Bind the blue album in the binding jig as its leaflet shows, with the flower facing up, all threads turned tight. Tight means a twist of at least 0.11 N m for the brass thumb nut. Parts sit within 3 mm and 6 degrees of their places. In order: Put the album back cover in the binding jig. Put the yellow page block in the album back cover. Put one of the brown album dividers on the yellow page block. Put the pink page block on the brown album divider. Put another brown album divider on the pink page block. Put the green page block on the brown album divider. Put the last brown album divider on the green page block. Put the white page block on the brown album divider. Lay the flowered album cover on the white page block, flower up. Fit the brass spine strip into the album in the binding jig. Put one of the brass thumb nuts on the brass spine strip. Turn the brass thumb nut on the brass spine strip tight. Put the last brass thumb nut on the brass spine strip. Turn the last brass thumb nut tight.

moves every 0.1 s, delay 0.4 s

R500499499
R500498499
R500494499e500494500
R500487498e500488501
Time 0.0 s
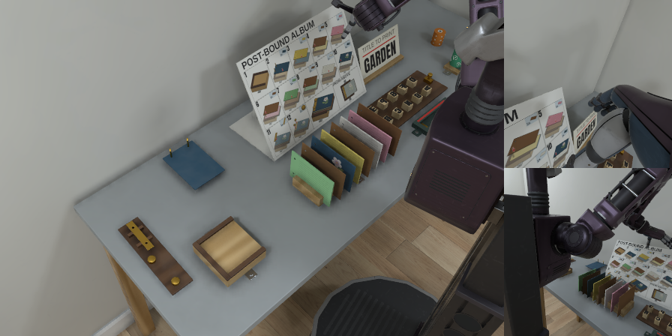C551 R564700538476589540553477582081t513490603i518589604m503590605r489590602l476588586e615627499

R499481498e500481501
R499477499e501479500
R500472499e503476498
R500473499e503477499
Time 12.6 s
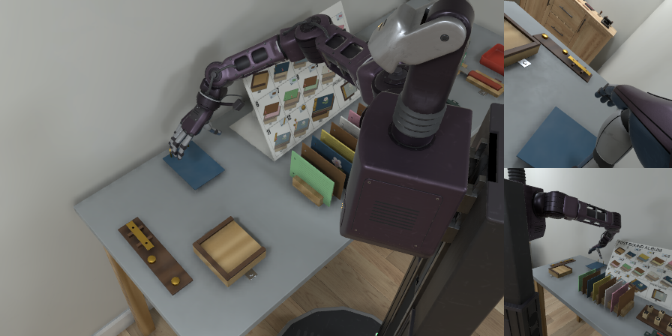C551 R462755472503600494425498434081t513473593i518606593m503607594r489607591l475602574e533678484

R501509498
R501502499
hold
hold
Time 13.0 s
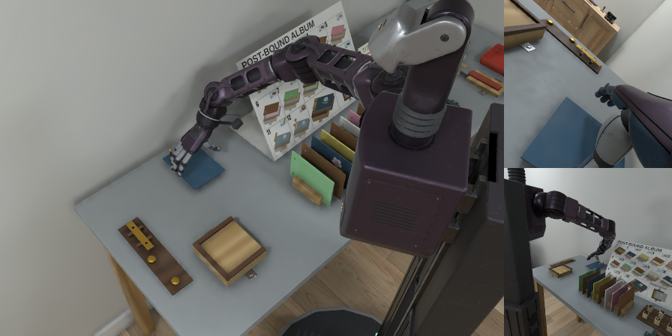C551 R461767470502600494425498434081t513472593i518606593m503607594r489607591l475602574e529686479

hold
R500499499
R500498500
hold
R500499499
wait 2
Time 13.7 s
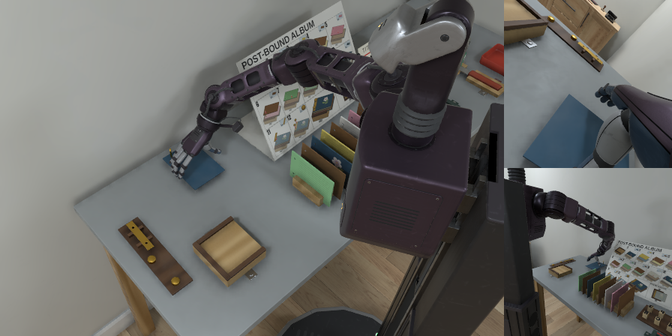C551 R461767470502600495425498434081t513472593i518606593m503607594r489607591l475603573e529687479

R500505499
R500510500
R500512500
R500510499
R501509499
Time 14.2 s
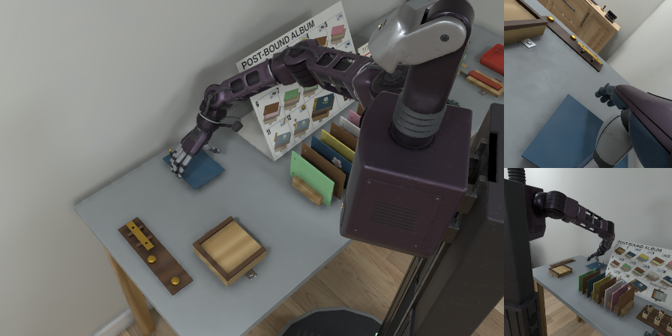C551 R461768471502600495425498434081t513472593i518606593m503607594r489607591l475603573e529687478

R500508499
hold
hold
R501499499
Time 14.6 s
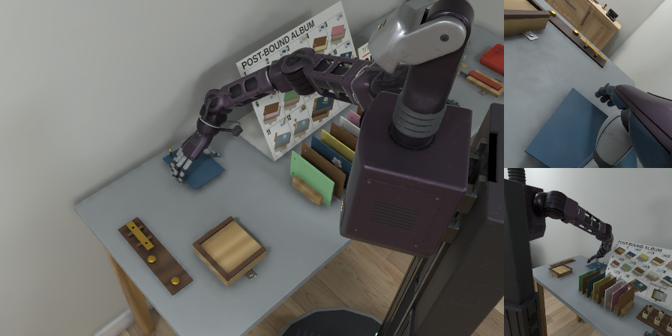C551 R461773471502600495425498434081t513472593i518606593m503607594r489607591l475603573e527691475

Rt500507505i500489508m500487508r500488508l501489510
Rt500512508
Ri500488508m500488507r500488508
Rt500506504m500495503r500496503
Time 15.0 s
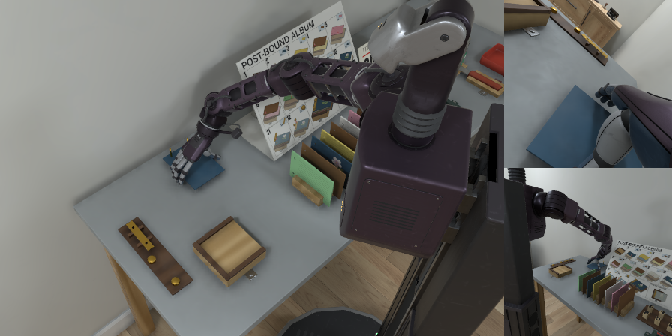C551 R461774471502600495425498434081t513472593i518606593m503607594r489607591l475603573e526692474

Rt500499499i500498501m500501499r500501500l500497502
Rt500501499i500496501m500500499r500499500
Rt500502500r500498501
Rt500505502i500493503m500495502l500497502
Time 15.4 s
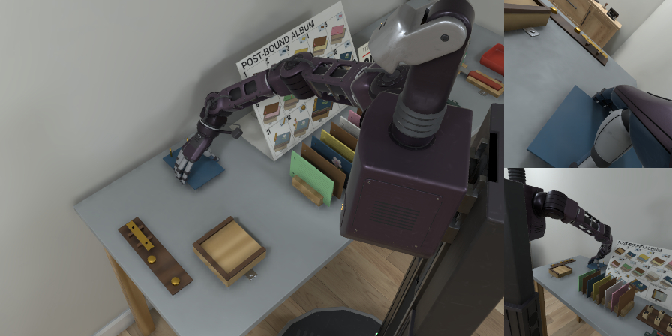C551 R461774471502600495425498434081t513479598i518597600m503596602r489596599l476592583e526692474

Rt500506503m500496502
Rr500497501
hold
R500497499
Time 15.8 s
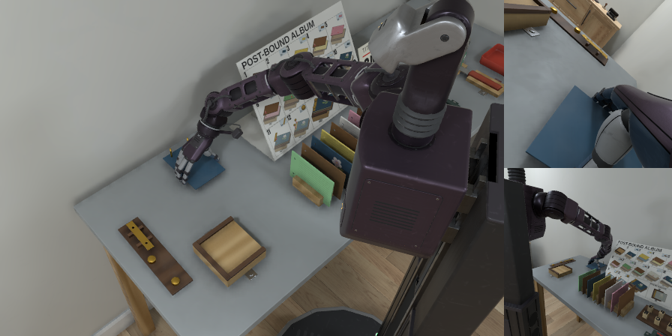C551 R461774471502600495425498434081t513480598i518596600m503595601r489596599l476589585e527692474

R500491499501499500500t499504501
R500485497503498500500
R501481494505495499500
R503476490508491498500
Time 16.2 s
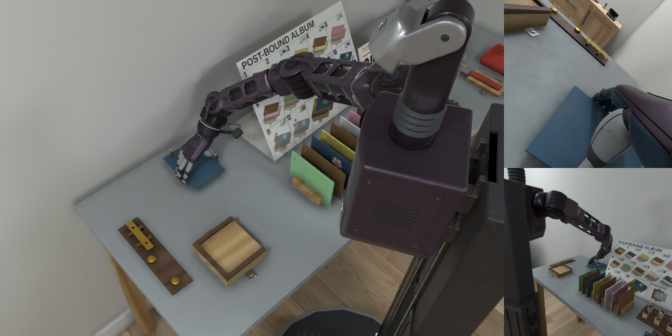C551 R461774471502600495425498434081t513481599i518596601m503594603r489595599l476587586e527692475

R505471487511488498500
R508468484512486498500t497503501
R512467482512485498500
R517466481512484499500
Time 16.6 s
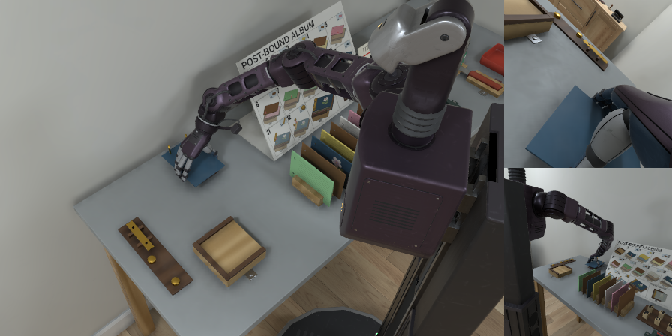C551 R461766469504600502430504428081t514482599i518596601m503595603r489595599l476587586e528684479

R522468480511484500500e505463509
R524473481508484500500e506469507
R524478483505485499500e508479506
R524484485502486499500
